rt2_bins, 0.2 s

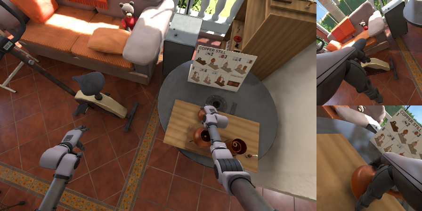R 502 -358 813, 0 0 -100, 100 -1 0, 96, tips 15 -15 122, 25 98 127, 5 99 126, -15 98 122, -39 98 105. L 340 411 986, 0 0 -100, -100 0 0, 96, tips 15 12 123, 26 -105 124, 5 -106 125, -16 -106 122, -40 -102 103. Base. Camera 216 -3 1777, 36 -2 -93, -5 -100 0

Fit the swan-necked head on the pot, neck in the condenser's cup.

0 128 128 128 128 128 128 5 128 128 128 129 134 128 128 127 128 128 126 128 128 126 130 128 128 128 128 128 128 0 128 128 128 128 128 128 128 128 128 128 128 128 128 128 128 128 128 128
